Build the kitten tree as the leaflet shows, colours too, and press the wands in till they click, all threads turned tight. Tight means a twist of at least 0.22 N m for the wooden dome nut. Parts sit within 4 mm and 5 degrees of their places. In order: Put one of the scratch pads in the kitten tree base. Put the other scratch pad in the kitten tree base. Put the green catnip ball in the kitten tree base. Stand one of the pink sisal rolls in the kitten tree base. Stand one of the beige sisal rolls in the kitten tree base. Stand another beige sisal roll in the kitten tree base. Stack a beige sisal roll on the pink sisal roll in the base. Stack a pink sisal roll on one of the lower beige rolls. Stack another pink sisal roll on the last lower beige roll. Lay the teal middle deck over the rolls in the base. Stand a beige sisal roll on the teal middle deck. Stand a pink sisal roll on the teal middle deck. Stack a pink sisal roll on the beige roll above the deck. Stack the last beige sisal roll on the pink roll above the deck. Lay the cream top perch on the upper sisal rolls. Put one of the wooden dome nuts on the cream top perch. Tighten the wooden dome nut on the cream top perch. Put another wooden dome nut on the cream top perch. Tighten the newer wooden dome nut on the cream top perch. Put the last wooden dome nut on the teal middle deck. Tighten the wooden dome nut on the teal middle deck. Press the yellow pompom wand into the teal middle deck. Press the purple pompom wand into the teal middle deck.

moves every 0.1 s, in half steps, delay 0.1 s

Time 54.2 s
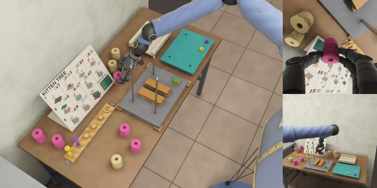C556 R465834513450586492515500401045t500466676i515533677m485534678e606711538

R507392490e512450508
R506392492
R505394494
R501392494
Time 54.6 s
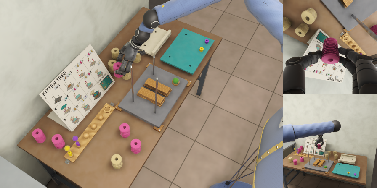C556 R467814512450586492515500401045t500466676i515533677m485534678e611700541

R501392494e504452500
R502394495e503454499
R503392493e509454500
R508396488
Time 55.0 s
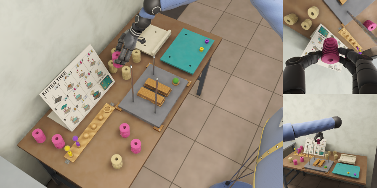C556 R467789511450586492515500401045t500466676i515533677m485534678e614690542

R513394482
R519398473
R528406462e512462499
R540418450e518464499
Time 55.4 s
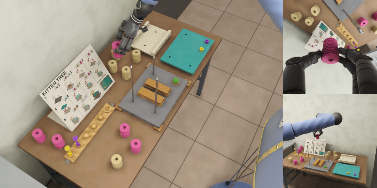C556 R470767508450586492515500401045t500466676i515533677m485534678e618681542

R550432439499500497500e523472502
R558452432e525482503
R551480436
R543510445
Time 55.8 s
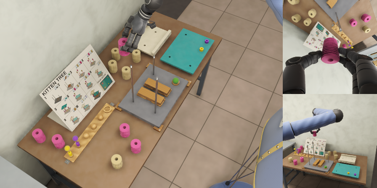C556 R479753498450587492514500401045t500466676i515533677m485534678e624674542

R524520467
R511518485
R505512494
R502506495
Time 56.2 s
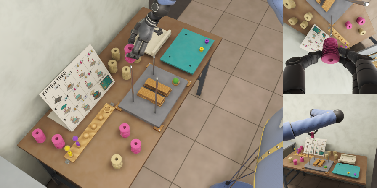C556 R486756489451587492514499401045t500466676i515533677m485534678e625676543

R502502496
hold
R502498496
hold
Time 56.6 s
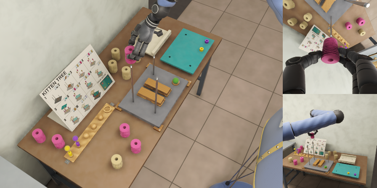C556 R486757489451587492515499401045t500466676i515533677m485534678e625677543

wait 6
R501512494
R502530492
R501542494
R502546496e498522504
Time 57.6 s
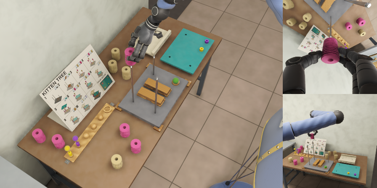C556 R486761489451587492515499401045t500466676i515533677m485534678e625678543

R502548496e499518502
R503556497
R503574497
R501590498
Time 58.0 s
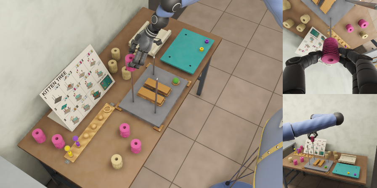C556 R486773488452587492515499401045t500466676i515533677m485534678e624683543

R502598496e488548501
R501600498e493544501
R501600498
R502598496
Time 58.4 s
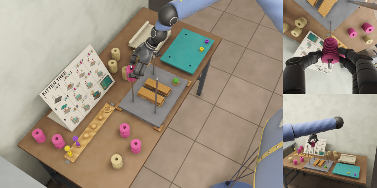C556 R486795489452587492515499401045t500466676i515533677m485534678e621692544

R502598496
R501600498e486548496
R501600498e484548493
R501598498e484548493
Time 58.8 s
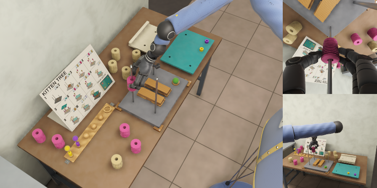C556 R486818488452587492515499401045t500466676i515533677m485534678e618703543

R503600497
R502596496
R501578498
R503566499t500521494i500484496m500482496
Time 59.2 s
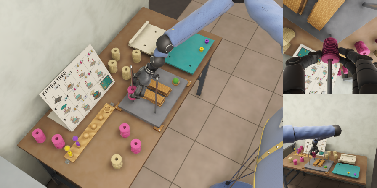C556 R486837488452587492515499401045t500466676i515533677m485534678e614714541

R503544499t500507498i500494499m500494499e488524492
R502526496t500499500i500501500m500501500
R499508497t500498500i500502500m500502500
R501500498t500497500i500503500m500503500
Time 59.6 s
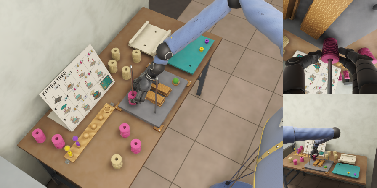C556 R486851488451587492515499401047t500464676i515534677m485535678e612719540

Rt500497500i500504500m500504500
Rt500491500i500508500m500508500
Rt500493500
Rt500495501
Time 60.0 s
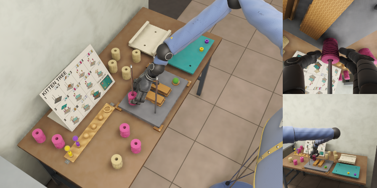C556 R486852489451587492515499401056t500460676i515538677m485539678e612720540

Ri500503501m500502500
hold
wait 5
R509480500
R519462502t500497500i500502500m500503500
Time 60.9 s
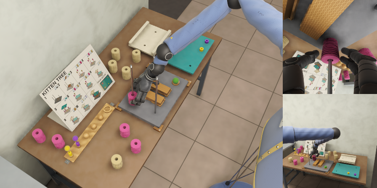C556 R486852488451587492515499401067t500455677i515544678m485544678e612720540

R531442503
R539426502
R530408503m500501500e539452516
R513396500501496498500
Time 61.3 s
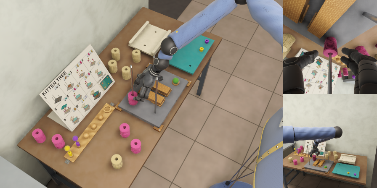C556 R492840490451587492515499401071t500453677i515546678m485546678e620714543

R494390495
R477394492501496498500
R463396485e477456496
R455398479500496500500e464452492
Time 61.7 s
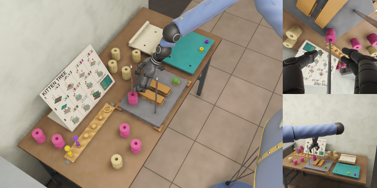C556 R492818489451587491517500401071t500452677i515546678m485546678e624704545

R448402470500496500500e457454487
R445414462501496498500
R443430441501496498500
R447450423500496500500
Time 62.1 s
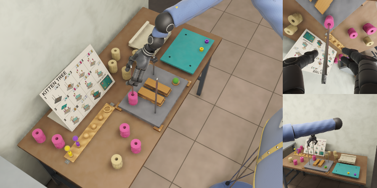C556 R481797484451587490520500402071t500452677i515546678m485546678e615693542

R461484407500496500500e426490470
R476514399500496500500
R488532398500496500500
R498544403500496500500
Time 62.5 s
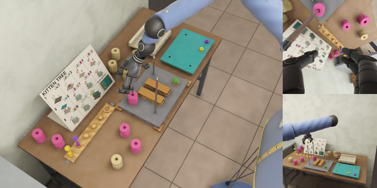C556 R472793465452587488523500403071t500452677i515546678m485546678e599691535

R504550405499496502500e450532475
R508556405501494503500e448536474
R513558405e448536470
R512556407500496500500
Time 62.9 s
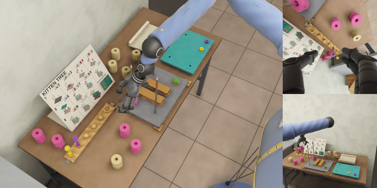C556 R471803447452587487525500403071t500452677i515546678m485546678e586697529

R513554409500496500500
R516556408499496502500
R516558408499496502500e454550461
R513560409500496500500e449546457
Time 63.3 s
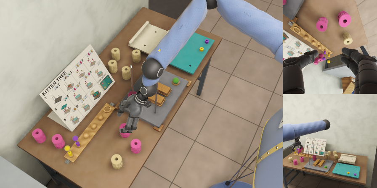C556 R474818424452587486529500404071t500452677i515546678m485546678e574706521

R509562412500496500500e452548456
R506568415e455558453
R495568429499498502500e462558454
R490568445
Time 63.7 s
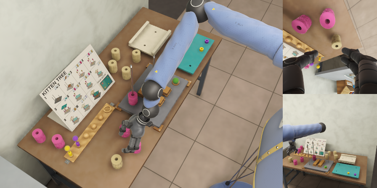C556 R476832405453587485531500405071t500452677i515546678m485546678e563716510

R489548466
R491526485
R494512493
R497506497
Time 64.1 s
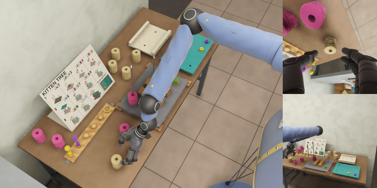C556 R474844397452587484532500405071t500452677i515546678m485546678e558725503

hold
R499500497
hold
hold
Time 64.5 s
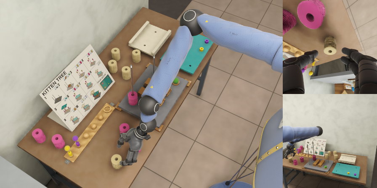C556 R473845397452586484532500405071t500452677i515546678m485546678e557726503

hold
R493512497501500498500
R485530495
R477544492e488528477
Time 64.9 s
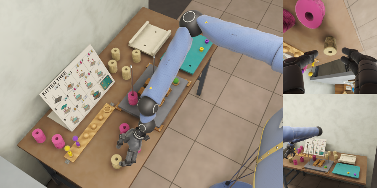C556 R472847397453587484532500405071t500452677i515546678m485546678e557727502

R474548490t500504500i500496500m500496500e487526476
R476538489t500512500i500488500m500488500
R484530491t500512500i500488500
R494516495t500512500i500488500m500488500
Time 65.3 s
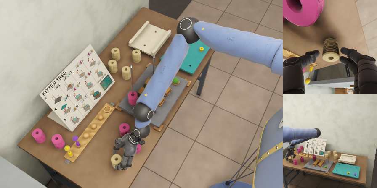C556 R466857395453587484532500405058t500459677i515540678m485540678e554732497

R499502497t500503499i500498499m500498500
Rt500510497i500492498m500493498
Rt500521492i500485495m500485495
Rt500527490i500479494m500479494
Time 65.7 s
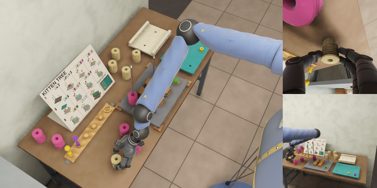C556 R466859395453587484532500405047t500465676i515534678m485535678e554734496

hold
Rt500528491i500477494m500477494
Rt500527491
hold
R501498498
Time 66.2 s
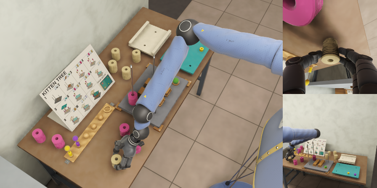C556 R466858395453587484532500405045t500466675i515533678m485535677e554734496

R501494498
R501480498
R501460498
R505434504
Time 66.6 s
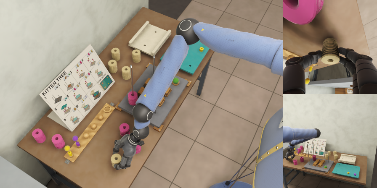C556 R466857395453587484532500405045t500466675i515533678m485535677e554733496

R512412512e508446526
R520404524e515432535
R526404534
R533408544
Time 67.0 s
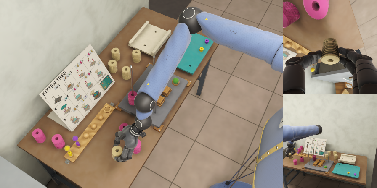C556 R469837399452587484532500405045t500466675i515533678m485535677e556722502

R535412549
R537414550e547438552
R538416551
R537412550
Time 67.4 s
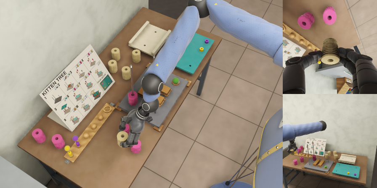C556 R476819410452586484532500405045t500466675i515533678m485535677e565709513

R536412545499498497500
R533408544e553442542
R530406540e554438536
R529404537e550440530
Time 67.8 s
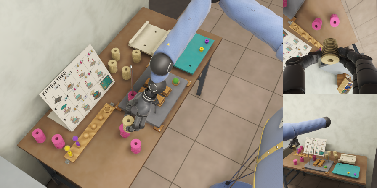C556 R484800420453587483532499405045t500466675i515533678m485535677e577697523

R529404537e557442530
R530406540
R533406544
R536412547
